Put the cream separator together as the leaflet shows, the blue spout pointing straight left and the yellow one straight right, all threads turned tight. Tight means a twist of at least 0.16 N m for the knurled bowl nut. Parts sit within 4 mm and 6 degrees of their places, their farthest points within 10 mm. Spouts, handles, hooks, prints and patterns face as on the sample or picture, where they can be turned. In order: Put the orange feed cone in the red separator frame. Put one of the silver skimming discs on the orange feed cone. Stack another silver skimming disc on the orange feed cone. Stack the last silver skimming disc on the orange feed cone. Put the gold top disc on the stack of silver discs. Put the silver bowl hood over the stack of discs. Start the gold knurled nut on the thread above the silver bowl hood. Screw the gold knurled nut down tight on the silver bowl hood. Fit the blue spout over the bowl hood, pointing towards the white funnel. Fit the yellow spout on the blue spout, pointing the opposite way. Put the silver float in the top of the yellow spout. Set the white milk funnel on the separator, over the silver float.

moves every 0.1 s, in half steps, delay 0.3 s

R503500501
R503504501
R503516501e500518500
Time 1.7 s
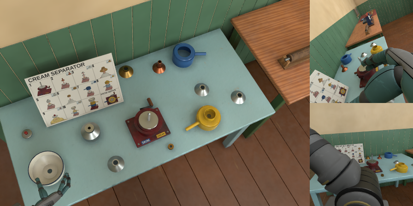C566 R427786301481532593598508518081t513490603i518589604m503590605e485766230

R501530502e500534500
R501538502e500542500
R501528504e500532500
R503514503
hold
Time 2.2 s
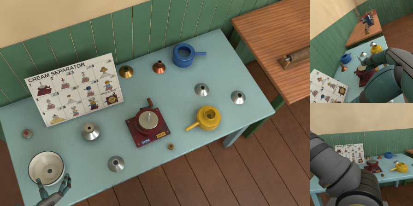C566 R427791301480532593598508518081t513490603i518589604m503590605e485770230

hold
hold
B502498501
B506494503
B512487505
B518481508
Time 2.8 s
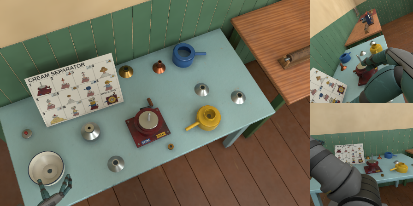C566 R427792301480532593598508518081t513490603i518589604m503590605e486772230

B524475511
B529469514
B535464516
B539459517
B543456519
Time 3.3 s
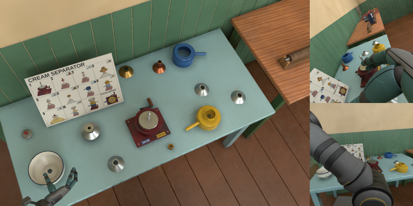C566 R433792310477532592597508521081t513490603i518589604m503590605e494772240

B545453521
B548451522
R501500502 B550449522
B551448523
B550448523
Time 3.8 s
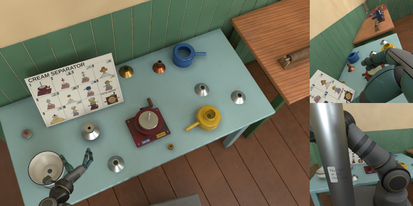C566 R448792332470532590595508529081t513490603i518589604m503590605e512772264

B549449523
B548450522
B545453520
B542456519
B538461517
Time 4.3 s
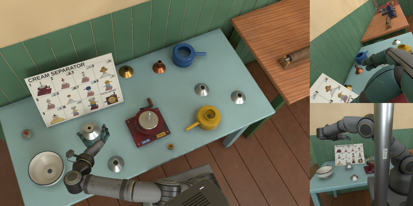C566 R459792353463532587593508536081t513490603i518589604m503590605e529772293

B534465516
B529470513
B523475511
B517482508
B512488505
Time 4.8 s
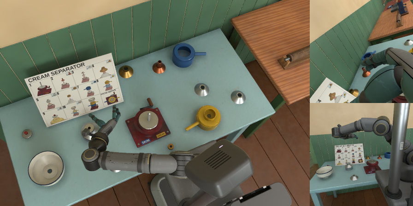C566 R468792372458532585590508542081t513490603i518589604m503590605e541772316

hold
hold
hold
hold
hold
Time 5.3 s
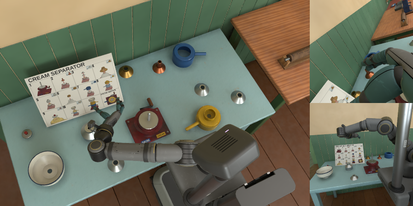C566 R469792376457532584590508543081t513490603i518589604m503590605e544772322

hold
hold
R513506521497496497500t500504501i500496501m500496500
R525516542491490495500t500510501i500490501m500490500
R542530572485484491500t500511501i500487501m500488500
R554540592482478488500t500512500i500488500m500488500
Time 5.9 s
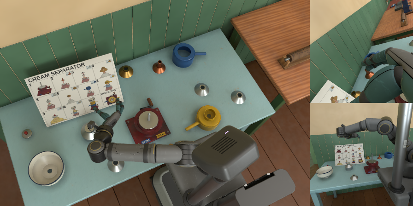C566 R469792376457533584590508543081t513491604i518588605m503589605e545772322

R562550606480476487500t500511500i500489500m500488500
R566554611479474485500t500511500i500489500m500488500
R567558613478474483500t500505500i500498500m500499500
R567560613478474483500t501517498i500491499m500495499
R567560613480474482500t500503500i500497500m500495500
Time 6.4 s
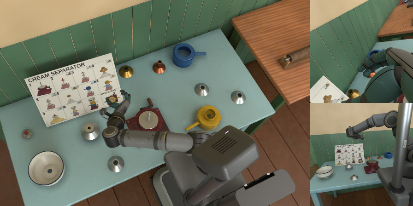C566 R479801394449545573583506555048t513508605i518568606m503570605e557762330

R567560613480474482500t500502500m500495500
R567560613481474480500t500508499i500493499m500497500
R566562611481474480500t500499500i500500499m500499500
R566562611483474479500i500502500
R564562612485474478500e484506524
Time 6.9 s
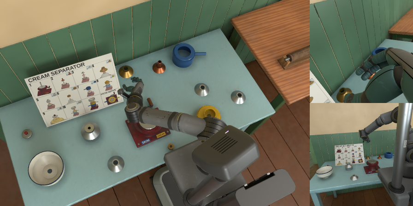C566 R492814416444561555573505569033t513517604i518562605m503564605e566757339

R564564612485474478500e471512529
R564564610487474477500
R564564610487474479500
R564566610489474478500
R562568611489476478500
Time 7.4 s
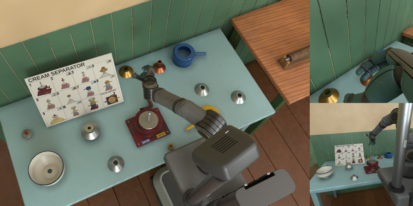C566 R506829440447577535558503581036t513515604i518564605m504564605e563759346

R562570611488476477500
R561572609490476476500
R560574607491476478500e528544618
R558576602493476477500e536552617
R554576597494478479500e545560611
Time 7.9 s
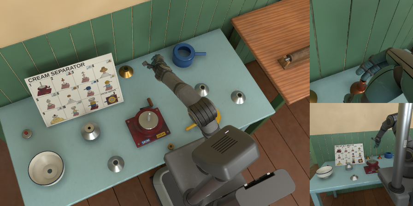C566 R517842459454586522545501589036t513515604i518564605m504564605e559765363

R545568581495482483500
R535558561497488488500
R523538536497492493500
hold
hold
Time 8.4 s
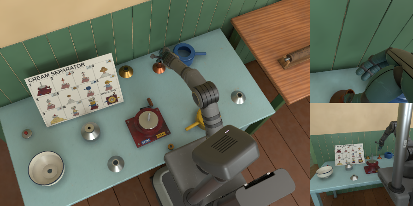C566 R527857477464593512532500595036t513515604i518564605m504564605e566776384

hold
hold
R497516503
R493534505503500501500
R491552506
R493560505
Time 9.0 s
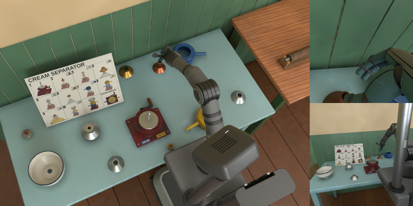C566 R529860479466593511530500595036t513515604i518564605m504564605e567778387

R497560503
R501558502t500503500i500497500m500497500
R500548500t500505500i500495500m500495500
R502538499i500495500m500495500
R500522500t500504500i500495500m500495500
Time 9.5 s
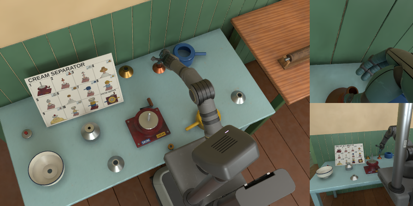C566 R528871480465593511530500595035t513516604i518563605m504563605e562784389

Rt500504500i500495500m500495500
Ri500495500m500495500
Rt500504500i500495500m500495500
Rt500504500i500495500m500495500
Rt500499500i500495500m500501500
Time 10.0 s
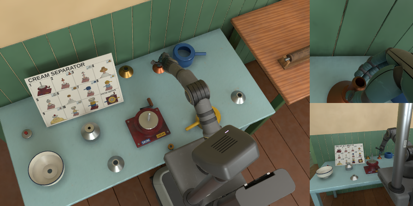C566 R528876480465593512530500595022t513522604i518556605m504556605e560787390

Rt500501500i500498500m500499500
Rt500506499i500497499m500497499
R500492500t500510498i500496499m500496499
R501480497t500508498i500497499m500497499
R499458492t500508498i500496499m500496499
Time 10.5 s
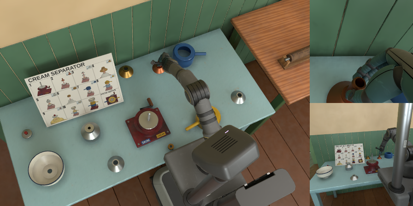C566 R528876480465593512530499595018t513521605i518551606m503554606e560787390

R498432479500502500500
R494412459e511434452
R492398437500504500500
R487394415500506500500t500508498i499495498
R486398400500506500500t500509498
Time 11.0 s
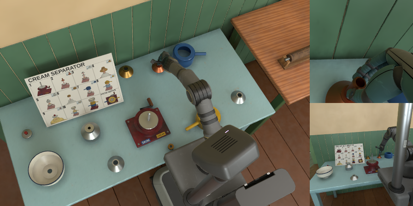C566 R527869479465593512531499595016t513523605i518551606m503553606e562780386

R483406388498508501500t501510498i499494498m500495498
R481414383497508499500i500495498
R481422378497508499500
R480428375499508498500
R481432372500508500500
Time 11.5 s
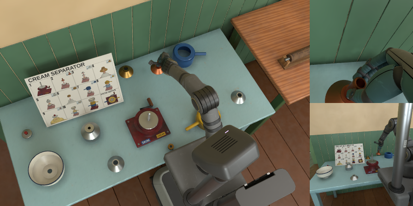C566 R524849460465593514535499594016t513523605i518551605m503553606e565764367

R480436370500508500500
R479442368498508501500
R479446366497508499500
R480450364497508499500
R479454362499508498500
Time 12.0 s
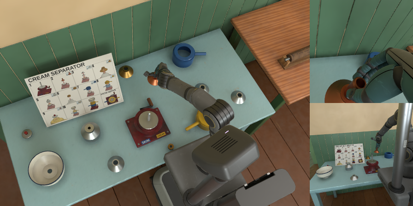C566 R520834435466593516540499592016t513523605i518551605m503553606e576756349

R479460362500510500500
R477468363500510500500
R480478375498508501500
R483488395497506499500
R489498425
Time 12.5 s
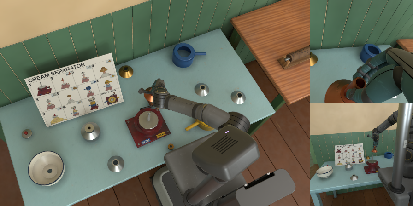C566 R516825407467593518545499589016t513523605i518551605m503553606e586754339

hold
R497502482500502500500
hold
Rt499509497i499495499m501495498
hold
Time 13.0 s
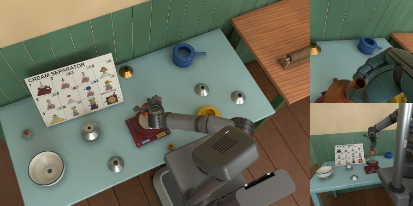C566 R513823390468593518548500588016t513523605i518551605m503553606e588754337

R501500504497500499500
R500504504495500493500
R500512506491500489500
R500528504491500489500
R500544504492500490500
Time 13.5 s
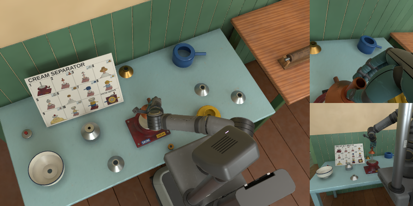C566 R513823389468593518549500587016t513523604i517551605m503553606e588754337

R501558504
R501564504497500497500
R501566502
R501566502
R501564502
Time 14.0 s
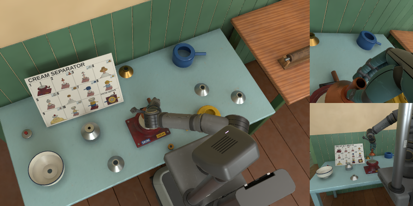C566 R513831390475596513549501587016t512523604i517551605m503553606e582754340

R501560502
R501552502
R501540502t501510498
R503524501
hold
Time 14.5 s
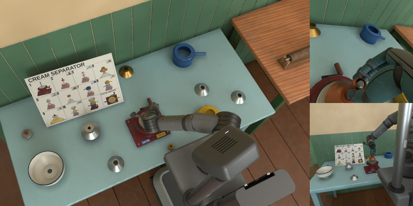C566 R513844390475596513549501587016t512523604i517550605m504553606e575755343

hold
hold
hold
hold
hold
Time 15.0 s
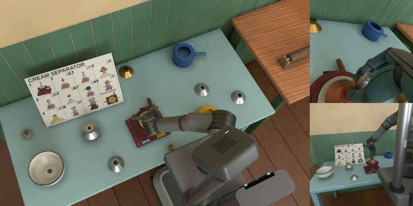C566 R513848390475596513549501587016t513523605i517550605m504552606e574755344

R501498504
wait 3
Rt501505499i500498499m500498499
Rt500501500i500501500m500501500
Rt500499500
R501500502t500499500i500502500m500502500
Rt500498500i500502500m500502500
Rt500498500i500503500m500503500
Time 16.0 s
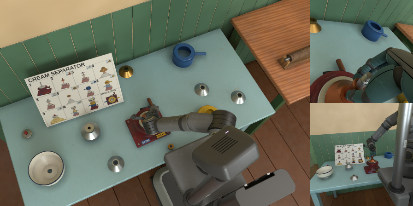C566 R513848390475596513549501587019t513521605i517551605m503553606e574755344

Rt500494500i500509500m500507500
Rt500496500
Rt500499500
hold
hold
